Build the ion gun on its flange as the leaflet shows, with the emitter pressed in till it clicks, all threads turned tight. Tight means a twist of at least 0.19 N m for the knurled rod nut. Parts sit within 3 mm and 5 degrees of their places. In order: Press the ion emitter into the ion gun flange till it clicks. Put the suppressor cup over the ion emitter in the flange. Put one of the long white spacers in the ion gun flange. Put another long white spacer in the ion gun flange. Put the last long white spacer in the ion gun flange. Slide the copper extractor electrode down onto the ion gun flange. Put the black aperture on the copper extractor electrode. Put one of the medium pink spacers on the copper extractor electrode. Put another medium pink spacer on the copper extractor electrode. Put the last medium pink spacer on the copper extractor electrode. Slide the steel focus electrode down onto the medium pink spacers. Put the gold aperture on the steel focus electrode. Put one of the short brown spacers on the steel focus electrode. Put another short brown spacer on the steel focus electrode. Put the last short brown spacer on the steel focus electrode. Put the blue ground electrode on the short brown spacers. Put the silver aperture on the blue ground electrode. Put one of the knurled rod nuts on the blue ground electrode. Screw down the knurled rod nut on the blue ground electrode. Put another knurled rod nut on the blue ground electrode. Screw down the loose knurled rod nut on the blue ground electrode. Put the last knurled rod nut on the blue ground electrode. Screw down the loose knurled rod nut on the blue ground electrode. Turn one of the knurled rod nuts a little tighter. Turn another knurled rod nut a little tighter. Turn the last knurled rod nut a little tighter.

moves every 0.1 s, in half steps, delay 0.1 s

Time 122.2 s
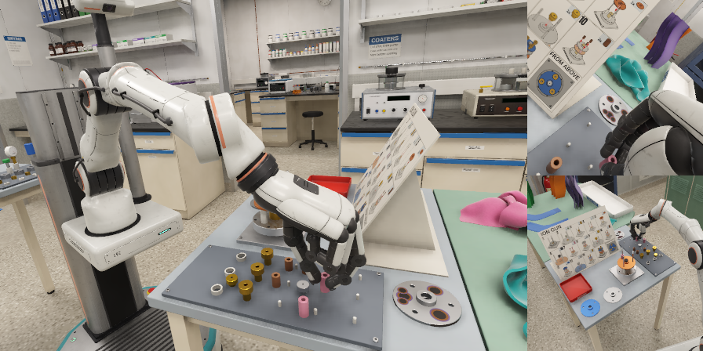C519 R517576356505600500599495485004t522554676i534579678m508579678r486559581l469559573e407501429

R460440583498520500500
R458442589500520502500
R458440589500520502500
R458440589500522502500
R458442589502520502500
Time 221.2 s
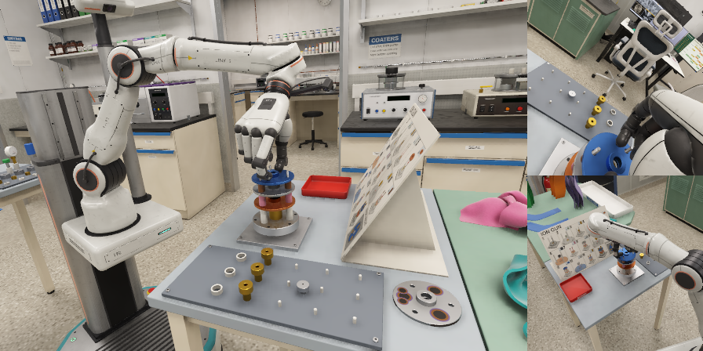C519 R499556416495600496457495410025t523535654i524598656m509563598r486558587l469556579e409489466

Rt501498501i500497500m500499505r500500503l501500502
Rr500500503l501500502
Rm500500502r500500503l500500502
Rt500499502r500499502l500500502
R496492500t500500502r500499502
R496476500l501499501
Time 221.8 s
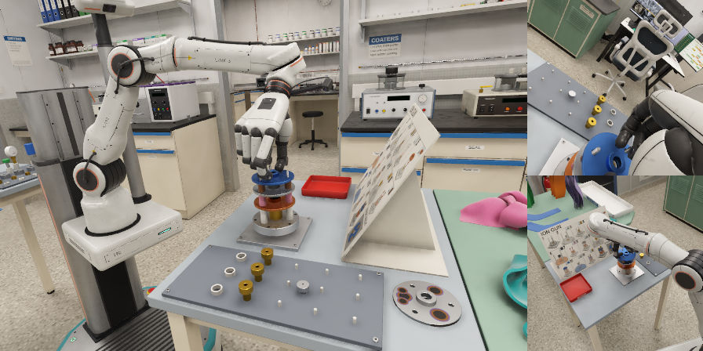C519 R499556416496600496457495410023t524534655i524595656m509562605r486558593l469556584e409489466

R498462500t500501500
R498456500t500503499
R498466500t500504499
R496482500
hold
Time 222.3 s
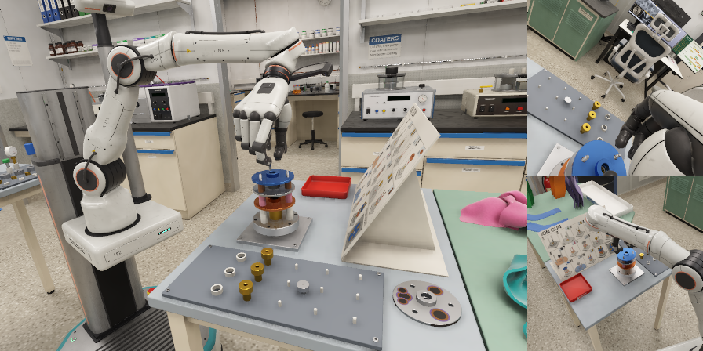C519 R499547416496600496457495410020t524537655i524595656m509562605r486557594l470555584e409489466

hold
R498498498
Rt500500501i500501502
Rt501494508i498511512
Rt500475520i497530521
Rt501461520i498541517
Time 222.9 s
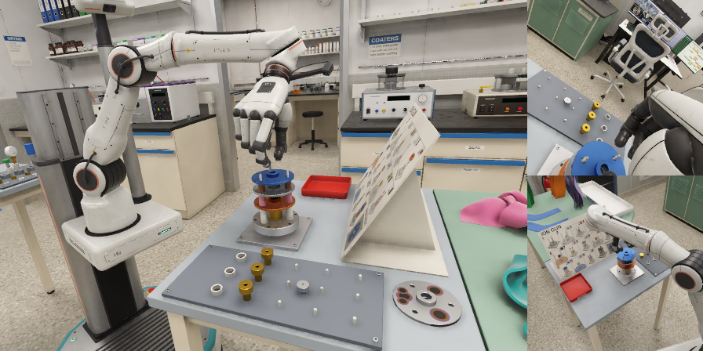C519 R499547416495600496457495410028t524534661i522603666m509562605r486557594l470555584e409489466

Rt498459510i500533506
Rt497474501i501521498
hold
Rt499494499
Rt500497499
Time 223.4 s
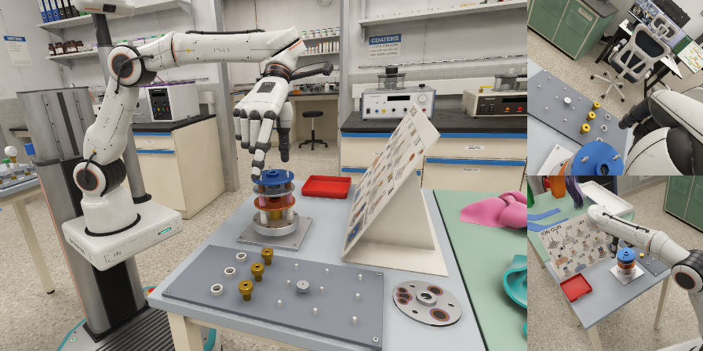C519 R499547416495600496457495410097t521487676i521648676m509562606r486557594l470555584e409489466

hold
hold
R498484498
R497470492500498498500t500506502i500491502
R500462476500492498500t500512502i500485502
R503464460502486498500t500514501i500484501
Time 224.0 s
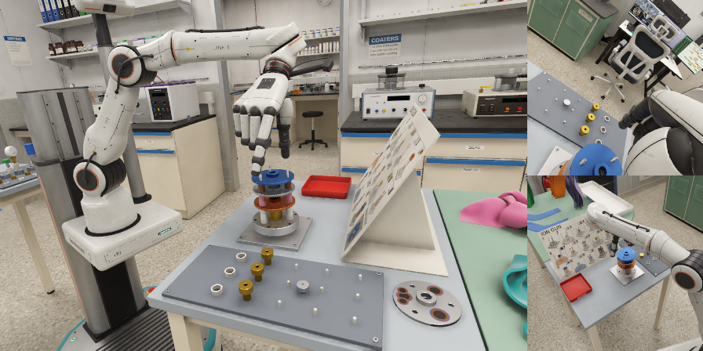C519 R499544415496600496458495410097t522485676i522646677m509562606r486557594l470555584e409489466

R506480447502482498500i500488500
R508498441502478498500i500489500
R508510437500478498500i500488500
R508514437500478496500t500502498i500488500
R508514437500478496500t500508500i500488500
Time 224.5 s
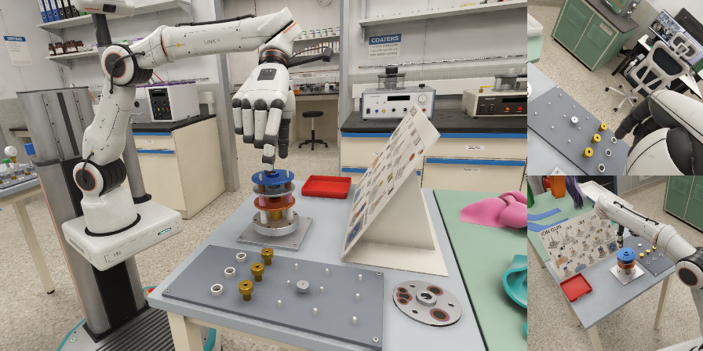C519 R501541401497600497474497404070t522500677i522622678m509562606r486557594l470555584e407488462

R508514437500478496500t500512500i500488500
R508520439500480496500t500512500i500488500
R508526441500480496500t500511500i500488500
R506532445500480496500t500511500i500490500
R506536449500482496500t500511500i500495500
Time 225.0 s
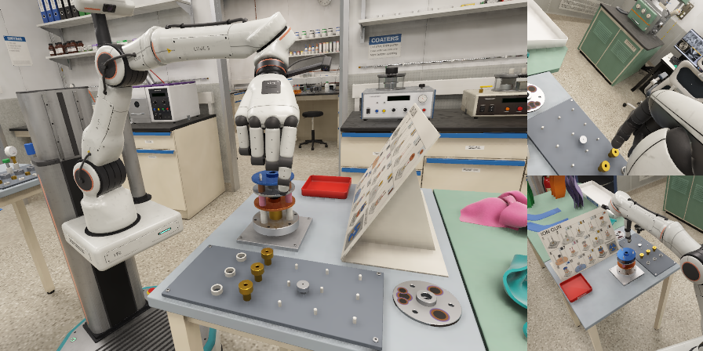C519 R504547384498600498494498400046t522515677i522603678m509562605r486557594l470555584e406488456

R505544456500484496500t499511500i499497500
R503550460500486496500t499511500
R503554464500488496500t500506500
R504554466500488498500t501507499i501491498m500500499r500500499l500500499
R504554466500488498500t500502500i500499500m499500500r501500500l501500500
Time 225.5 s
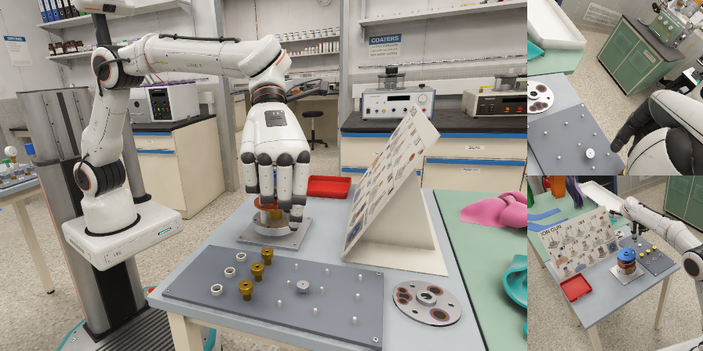C519 R506559372499600499509499400027t521531677i521597678m509562605r486557594l470555584e406490451

R503554464502488498500t500503500i500498500m500500501r500501500
R506556466502488498500t501511498i501492498m500500498r500501497l500501498
R504554468500490496500t500503500i500502500m500500501r499500500l500500501
R502542474500492496500m500500501l500500501
R501530480500494498500t499496501
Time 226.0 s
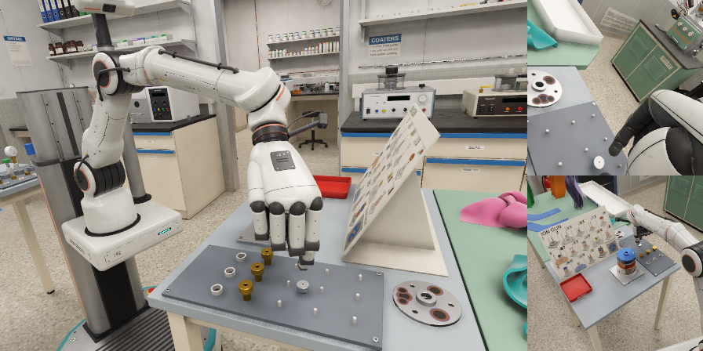C519 R508574362499600500521500402014t522541676i523589677m509562604r486558592l470556583e409493446

R501516490498496498500
hold
hold
hold
hold
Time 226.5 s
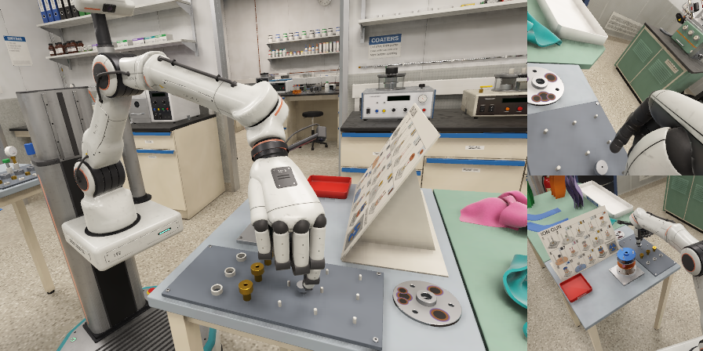C519 R509578359500600500524500403021t521537677i522596678m509562606r485557594l470555585e409494444

hold
R496510500
R498524500
R498530500502500500500
R498524500
R496514500
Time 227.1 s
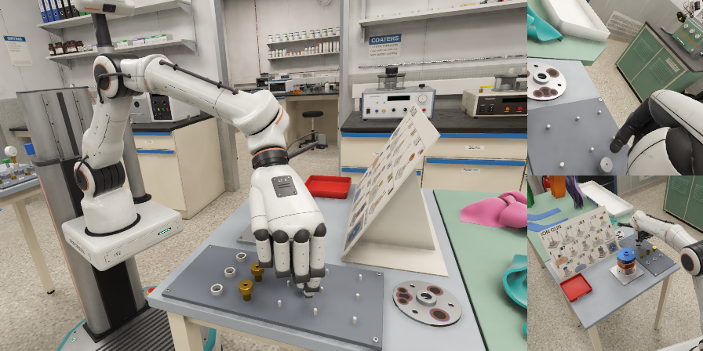C519 R509583359500600500524500403021t521537677i522596678m509562606r485557594l470555585e410495443

hold
hold
Rt500503500i499498500
Rt500505500i499496500
Rt500505500i500495500
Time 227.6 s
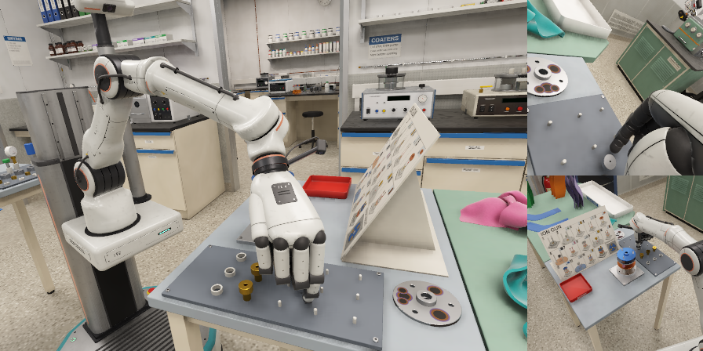C519 R509585359500600501524500403019t521538677i522595678m509562606r485557594l470555585e410495443

Rt500505500i500495500
Rt500504500i501495500
Rt499504500i500495500
Rt499504500i500495500
Rt500504500i500495500
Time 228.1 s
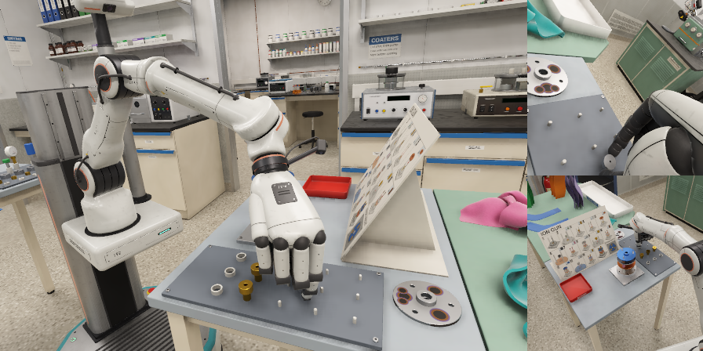C519 R509585359500600501524500403008t521546677i522588678m509562606r485557594l470555585e410495443

Rt501500500i500498500
Rt501504498i501495498m500500498r500500499l500500499
Rt501509497i502491497m500499495r500500496l501500496
Rt501512497i502489497l501501496
Ri501490497m500500495r500500496l501501496
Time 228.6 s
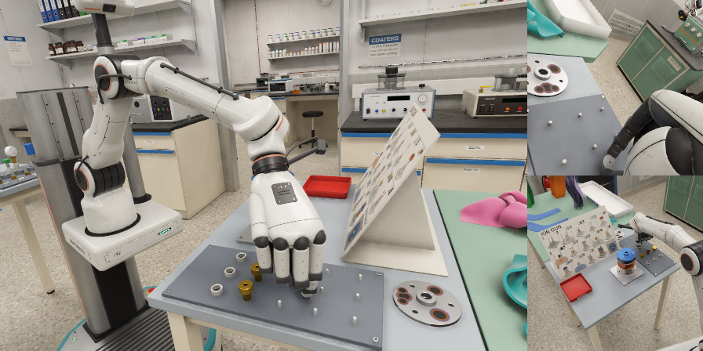C519 R509585359500600501524500403005t522547676i523585678m509561602r486557591l470556582e410495443

Rm500500495r500500496l501501496
Rr500501496
Rm500500496r500501496l500501497
Rm500500496r500501496l500501497
R498494500
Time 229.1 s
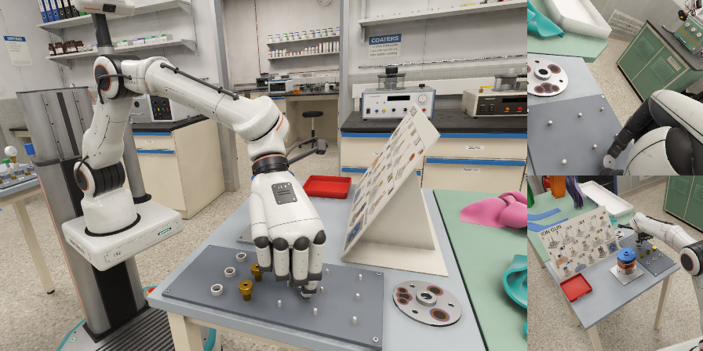C519 R509585359500600501524500403005t522547676i522585678m509562596r486558585l470557576e410495443

R498482500m500500496r500501496l500501497
R498466506500498500500
R494448526500494500500m500501497r500502498l500501498
R489436549500490500500
R485426567498484500500m500502498r499502499
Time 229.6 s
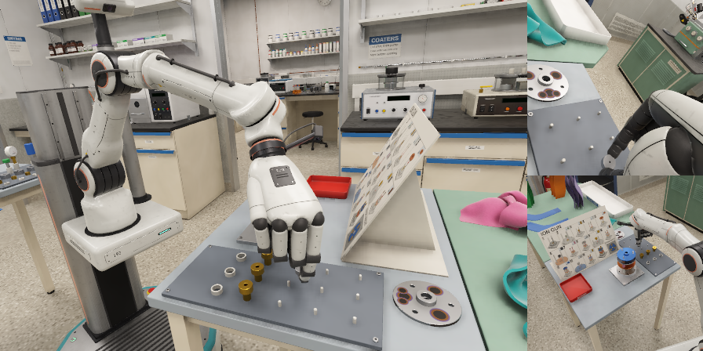C519 R508577363501600501527500404005t522547676i522585678m509562591r486559580l469559573e408493445

R484426579500482500500
R484426581502482502500
R484428581502482502500
R482426583502482502500
R482426583502482502500
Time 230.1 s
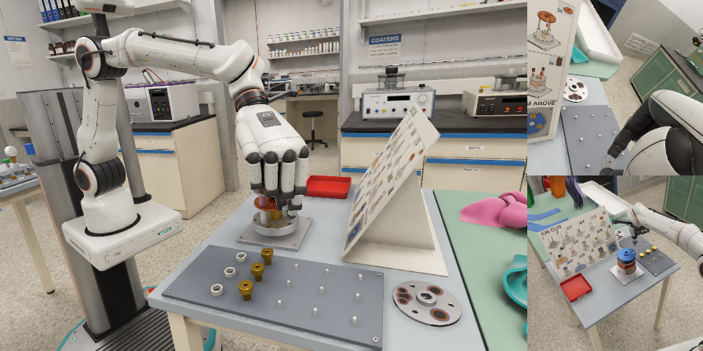C519 R504557385501600499542499409006t522547676i522585678m509564589r485561580l469559572e394483457

R482428583502480500500
R482432583502480500500
R484446579502482502500
R485466571504484502500
R488498559504486502500
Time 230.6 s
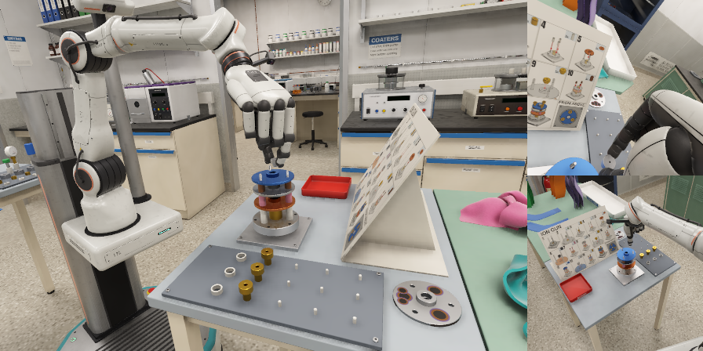C519 R500540407501600499557499418006t522547676i522585678m509564589r485561580l469559572e380478467

R489522547502490502500
R492534531502494502500
R495530512502496500500
R498518502
R498506500
